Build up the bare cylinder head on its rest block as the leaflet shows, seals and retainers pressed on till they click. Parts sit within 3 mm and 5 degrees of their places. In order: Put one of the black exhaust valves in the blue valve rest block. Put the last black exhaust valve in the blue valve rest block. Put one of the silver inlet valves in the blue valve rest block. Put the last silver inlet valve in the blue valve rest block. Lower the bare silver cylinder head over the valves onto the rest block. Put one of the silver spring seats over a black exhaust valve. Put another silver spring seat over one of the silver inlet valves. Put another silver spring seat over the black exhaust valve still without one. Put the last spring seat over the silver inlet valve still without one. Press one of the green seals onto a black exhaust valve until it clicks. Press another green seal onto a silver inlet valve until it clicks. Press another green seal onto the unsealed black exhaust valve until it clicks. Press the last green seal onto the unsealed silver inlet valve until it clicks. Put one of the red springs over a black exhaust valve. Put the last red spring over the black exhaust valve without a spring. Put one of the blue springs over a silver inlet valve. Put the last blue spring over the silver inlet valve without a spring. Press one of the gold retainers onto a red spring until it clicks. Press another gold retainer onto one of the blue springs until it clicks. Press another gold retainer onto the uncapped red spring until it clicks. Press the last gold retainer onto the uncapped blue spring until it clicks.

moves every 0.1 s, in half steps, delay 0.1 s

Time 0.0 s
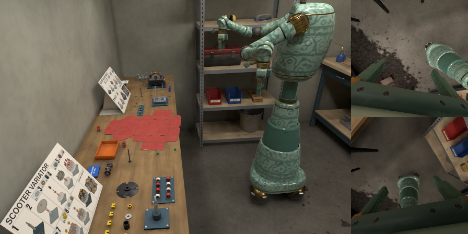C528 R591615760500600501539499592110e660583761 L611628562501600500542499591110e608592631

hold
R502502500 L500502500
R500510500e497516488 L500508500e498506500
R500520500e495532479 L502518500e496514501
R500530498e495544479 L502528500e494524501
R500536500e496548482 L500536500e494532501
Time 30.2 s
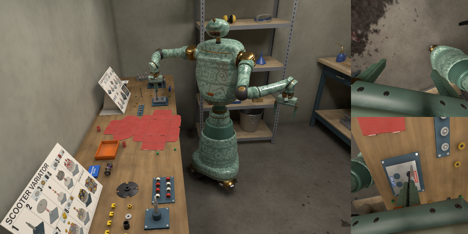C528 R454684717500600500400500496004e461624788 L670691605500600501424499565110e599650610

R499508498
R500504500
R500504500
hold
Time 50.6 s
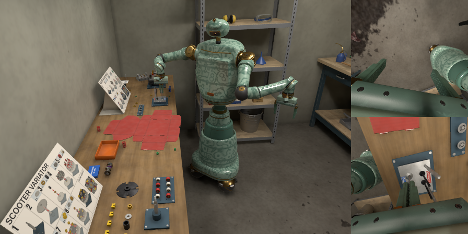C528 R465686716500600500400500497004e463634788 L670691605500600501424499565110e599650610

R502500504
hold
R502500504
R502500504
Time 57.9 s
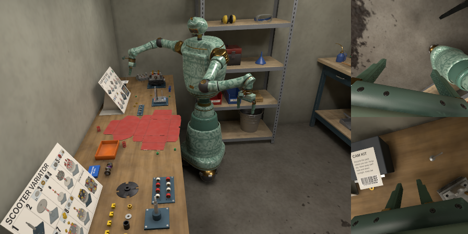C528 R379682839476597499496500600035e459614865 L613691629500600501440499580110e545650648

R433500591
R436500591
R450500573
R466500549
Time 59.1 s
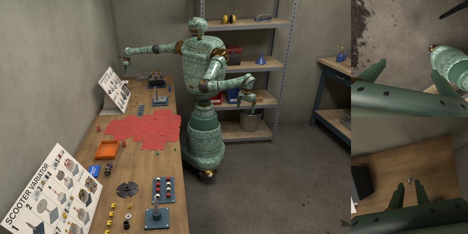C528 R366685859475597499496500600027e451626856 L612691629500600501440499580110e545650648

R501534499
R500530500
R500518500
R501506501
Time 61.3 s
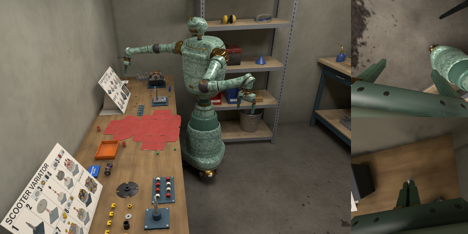C528 R367683858475597499495500600004e452625857 L612691629500600501440499580110e545650648

R553472430500476500500
R563478415500472500500
R568480408499470499500
R568482408497470497500
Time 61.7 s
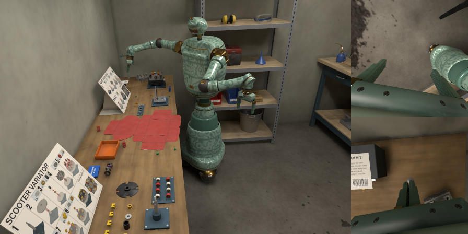C528 R379677841475597495475499597004e461611866 L613691629500600501440499580110e545650648

R566482412499470499500
R567480409499470499500e516478510
R567480409499470499500e511490506
R567480409499468499500e505496503
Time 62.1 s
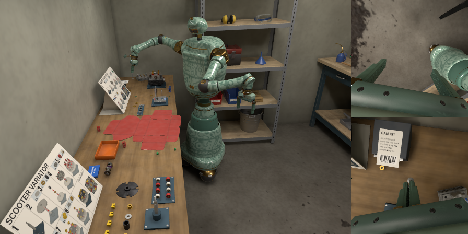C528 R393673822478597490455499589004e464606868 L613691629500600501440499580110e545650648

R565480410499470499500
R567480409499470499500
R567482409500470500500
R567480409500470500500
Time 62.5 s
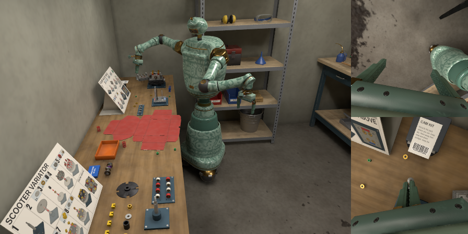C528 R405670806480597486439500580004e464606868 L613691629500600501440499580110e545650648

R565480410499470499500
R565480410499470499500
R567482409499470499500
R568482411500470500500
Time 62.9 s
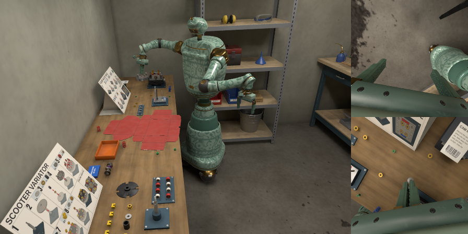C528 R420666785485597481422500562004e456618862 L613691629500600501440499580110e545650648

R566480412500470500500e450570437
R566480412500470500500e448560423
R566480412500470500500
R568482413499470499500
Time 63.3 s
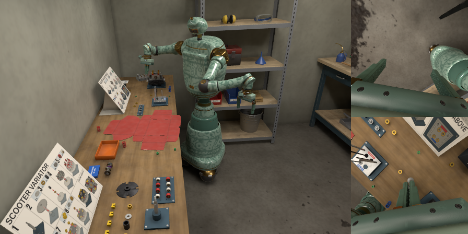C528 R432662769488597479411499546004e448629851 L612691629500600501440499580110e545650648

R568482413499470499500
R566482415500470500500
R566480412500470500500
R566480412500472500500e472502386
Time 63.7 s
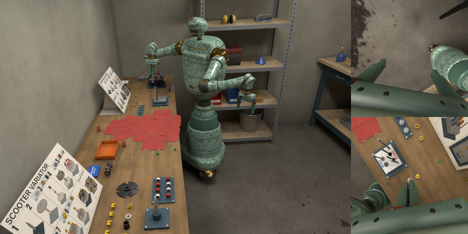C528 R448658748493597477403499523004e436634825 L612691629500600501440499580110e545650649

R566482415499472499500e481500388
R566484418499470499500e490496389
R563486420499472499500e498496395
R548498439500480500500e505506421
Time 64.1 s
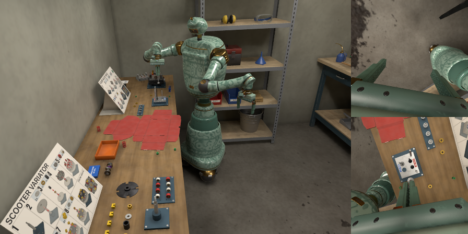C528 R460655732498597476400499505004e434633807 L612691629500600501440499580110e545650648

R531510462500488500500
R515512484499494499500
hold
hold
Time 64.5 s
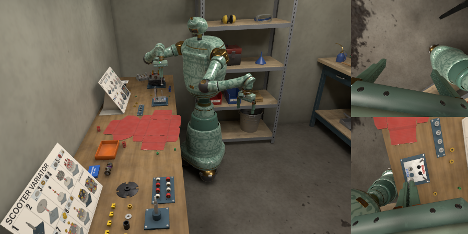C528 R465656725501597476400500497004e435635795 L612691629500600501440499580110e545650649

hold
R496514498
R492534497
R495556497
R499570499e523568511
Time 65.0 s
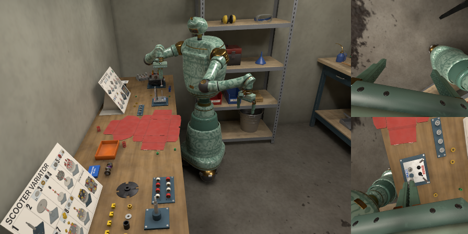C528 R464661724501597476400500497004e436641796 L613691629500600501440499580110e545650648

R500578500499500501500e530578516
R500578500e534574518
R500564500e529556515
R500544503e521538511
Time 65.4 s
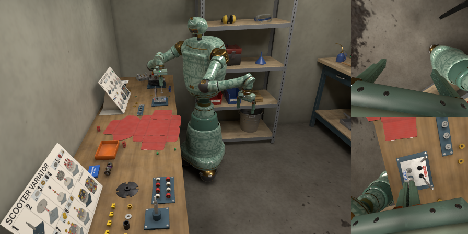C528 R464676724501597476400500497004e441653799 L613691629500600501440499580110e545650648

R500524503e511520506
Re504506502
hold
hold
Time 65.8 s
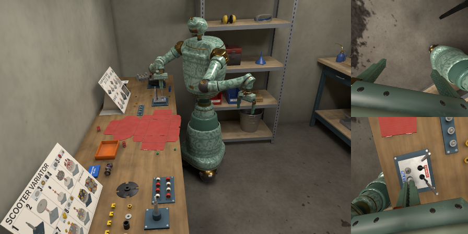C528 R464682724501597476400500497004e444658800 L613691629500600501440499580110e545650648

R504504499
R507510496
R504514496
R502512496
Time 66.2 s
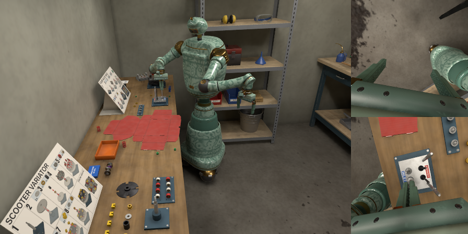C528 R465683724500597476400500497004e445659800 L613691629500600501440499580110e545650648

R500510497
R500508497
hold
hold
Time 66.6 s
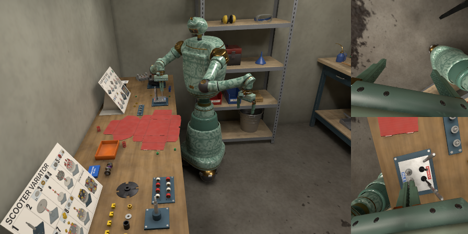C528 R465685723501597476400500497004e446661800 L613691629500600501440499580110e545650648

hold
R500500503
R501500504
R500500506
R501500504
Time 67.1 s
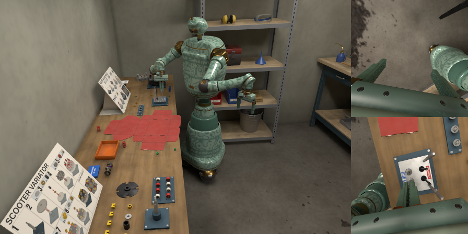C528 R465685723501597475400500497004e446661800 L613691629500600501440499580110e545650648

R501500504
R501502501
R499504499
hold
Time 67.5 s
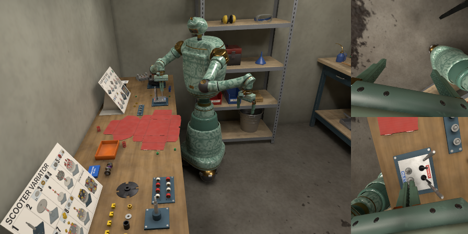C528 R465686724501597476400500497004e446661801 L613691629500600501440499580110e545650648

hold
hold
R501500501500500500513
hold
hold
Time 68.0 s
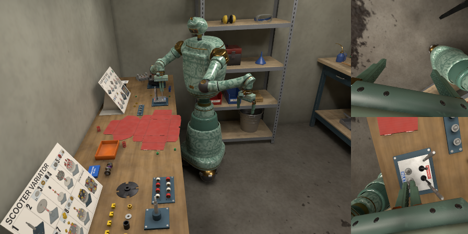C528 R465686724501597476400500497017e446661801 L613691629500600501440499580110e545650648

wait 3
R500478500
R500454500
R501426501e467442481
R499408508e461424483
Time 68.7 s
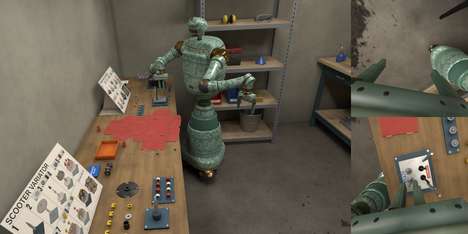C528 R465680724501597476400500497017e442654799 L612691629500600501440499580110e545650648

R489414536503498500500e462424515
R476434567504494499540e471438555
R466464591504492499540e486462590
R461486604506492500540e499480610
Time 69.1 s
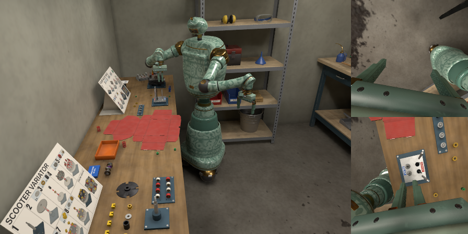C528 R462665730501597477400500495022e437643803 L613691629500600501440499580110e545650648

R461498607506492500540e513488617
R461498607506492500540e522486619
R459498608506492500519e532480621
R459500611507492502500e542472623
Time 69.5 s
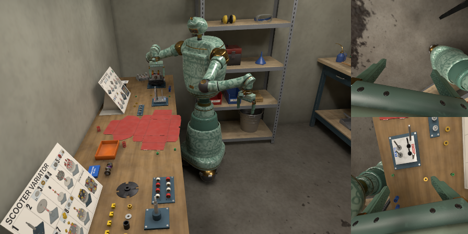C528 R454663752502598480401500489102e439640827 L612691629500600501440499580110e545650648

R458500609507492502500e551460618
R459500608506494500500e561444617
R463500600504494502500
R468498590505494503500
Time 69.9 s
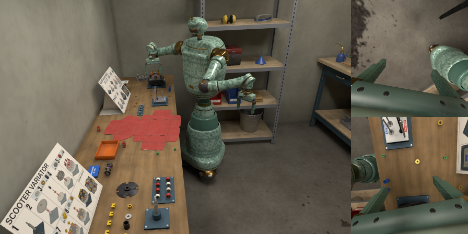C528 R445663777503599484401500484110e453627858 L612691629500600501440499580110e545650648

R466496586505492503500e575320567
R460496594505492503500e582332545
R455496606504492504500e584388535
R459500608504492502500e571434526
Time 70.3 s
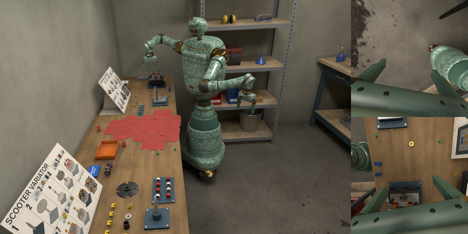C528 R439662793503599487402500479110e465600867 L613691629500600501440499580110e545650648

R459504608504492502500e557462519
R459506608507492502500
R459506608507492502500
R460506605507492502500
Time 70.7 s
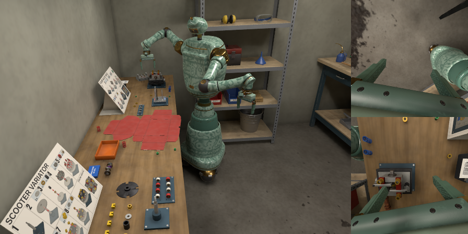C528 R430663816503599490404500474110e478590872 L612691629500600501440499580110e545650649

R460510605507492502500
R460518602507492502500
R461528601505492503500
R461542598505492503500
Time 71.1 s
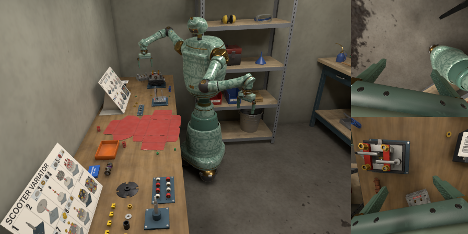C528 R422665838502600493405500469110e482590874 L613691629500600501440499580110e545650649

R463550594505492503500
R463554594507492502500
R462554593507492502500
R463552591507492502500
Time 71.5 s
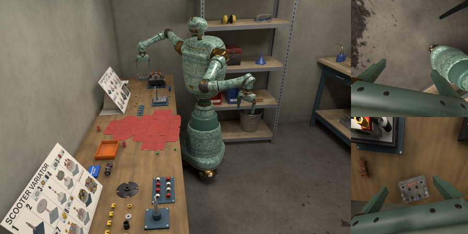C528 R414675859501600496407500464110e480595875 L613691629500600501440499580110e545650649

R467546580505494503500
R475536559505494503500
R484524536
R492510512
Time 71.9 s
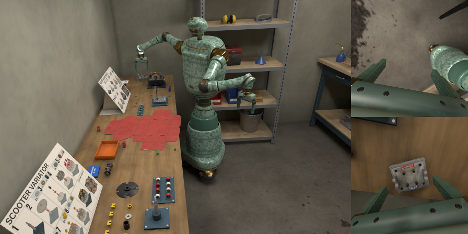C528 R408684876500600499409500459110e475602874 L612691629500600501440499580110e545650649

R499502501
hold
R500500500
hold
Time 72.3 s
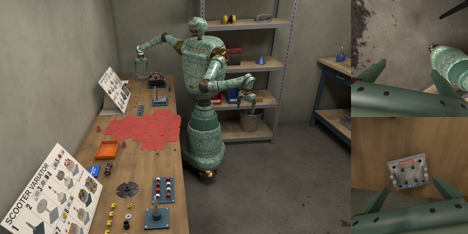C528 R407685878500600500409500459110e474603873 L613691629500600501440499580110e545650649

hold
hold
R502512496
R502526493500498497500
R502534493
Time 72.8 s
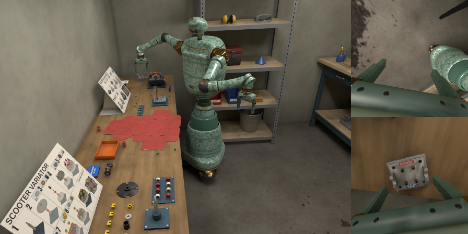C528 R407688877500600500409501458110e473604873 L613691629500600501440499580110e545650649

R502536496
R501536499501500499500
R501534499
R500530500
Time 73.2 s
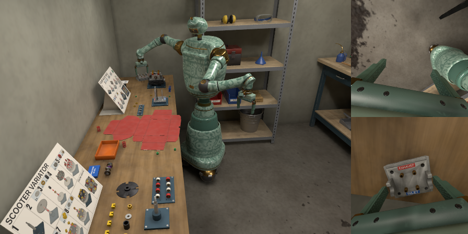C528 R407696877502600501409502458110e470607872 L613691629500600501440499580110e545650649

R500526500
R501514501
hold
R500500500
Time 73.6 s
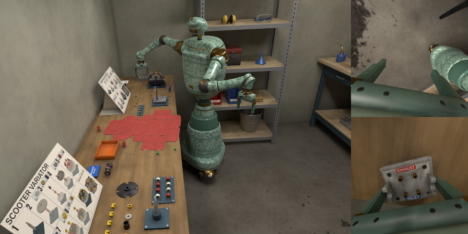C528 R407699877502600501409502458110e469608871 L612691629500600501440499580110e545650649

R500500500500500500460
R500500500500500500460
R501500501500500500490
R500500500500500500490
R500500500500500500490
hold
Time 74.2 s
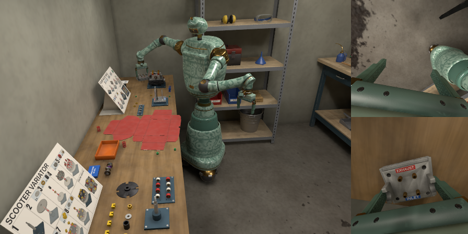C528 R407699877502600501409502458104e469608871 L613691629500600501440499580110e545650649

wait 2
R499482490500504503500
R500462476498508504500
R500438452497518503500e522478510
R503420428499528501500
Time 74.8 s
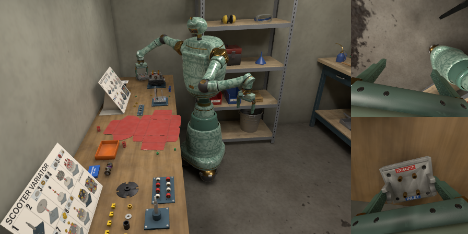C528 R407695874500600500408500462104e470607872 L612690629500600501440499580110e545650649

R501418411499532501500
R501424408499532501500
R500426404497534500500
R502428402497536500500
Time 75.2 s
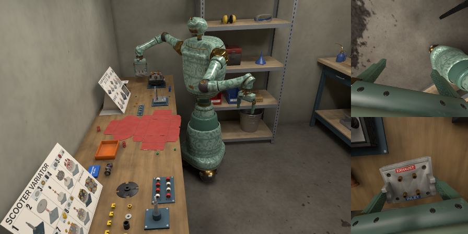C528 R407681855500600501401500485104e473602873 L612691629500600501440499580110e545650648

R502432402497536500500
R503434401497536500500
R503436401497536500500
R505438400499538501500e463530482
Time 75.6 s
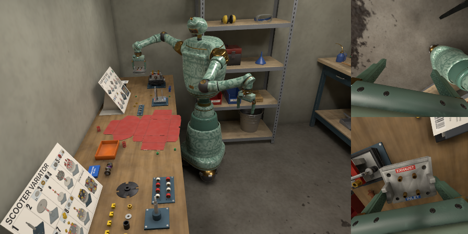C528 R407668836500600500401500511104e470600871 L612691629500600501440499580110e545650648

R513442397497538500500
R522450401497536500500
R533466404497536500500
R538482405499538499500
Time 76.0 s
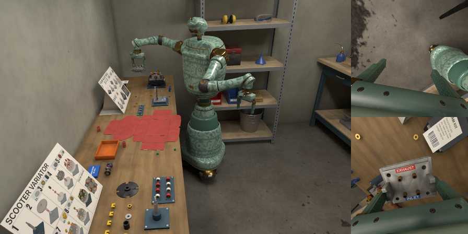C528 R410658815500600501407500538104e462607867 L612691629500600501440499580110e545650648

R541492405499538499500
R540498403497538500500
R540498403497538500500
R543498403499538499500
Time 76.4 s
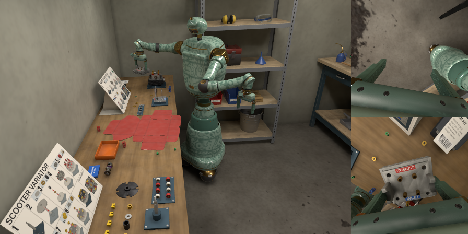C528 R419658793500600500424499565104e450626854 L612691629500600501440499580110e545650648

R543500406499536499500
R543502406499536499500e459504435
R541500408499538499500
R538498413500536500500
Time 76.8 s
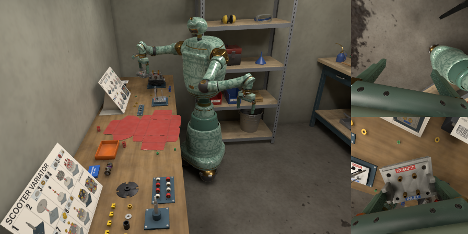C528 R426660776500600501441499581104e443628844 L612691629500600501440499580110e545650648

R531498430500528500500
R523498450499520499500
R513496475
hold
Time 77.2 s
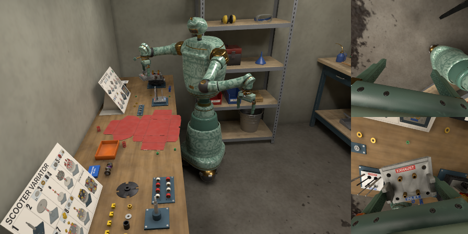C528 R432661762500600500457500590104e437628830 L612691629500600501440499580110e545650648

R503494500500502500500
R501494501
hold
hold
B501505497
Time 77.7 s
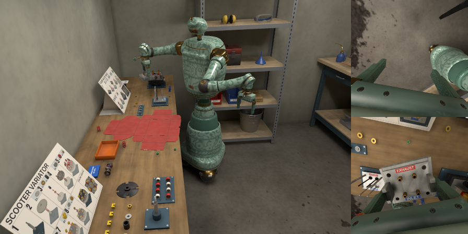C528 R432661762500600501458500591104e437628830 L612691629500600501440499580110e545650648

B504514491
B507525484
B509535477
B511544472
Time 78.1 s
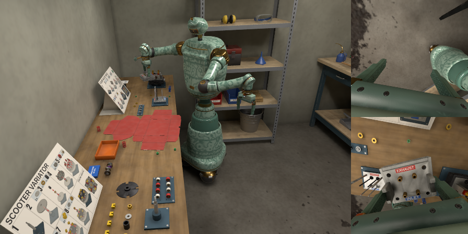C528 R434661760500600500461500592104e443628826 L610690620500600501443500582110e544650640

B514551467
B516557463
B518562459
B519566457
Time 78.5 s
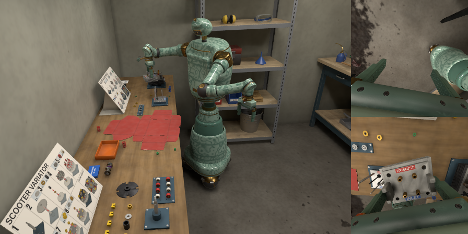C528 R441661752500600500469500595104e454628819 L605691598500600501450499587110e540650625

B519567457
B519566457
B519565458
B517562460
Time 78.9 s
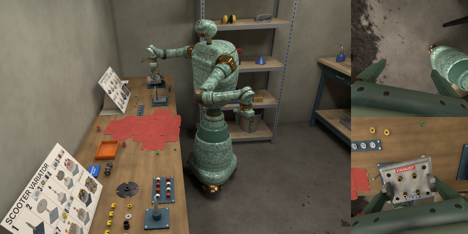C528 R450661739500600500481500598104e471628804 L593691566500600501461499592110e532650601

B515557464
B514551467
B512543472
B509533478
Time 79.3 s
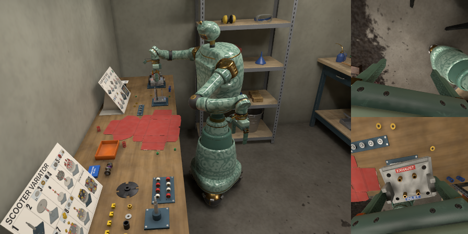C528 R456661727500600501492499600104e485628789 L580691539500600501472499596110e523650581

B506524484
B504513491
hold
hold
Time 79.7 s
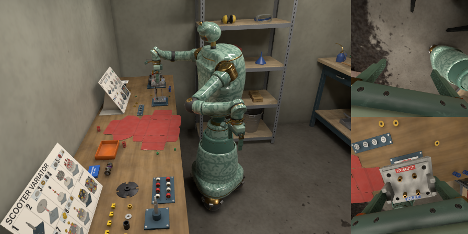C528 R459661722500600501497499600104e490628783 L573691528500600501477499597110e518650573

hold
hold
hold
hold
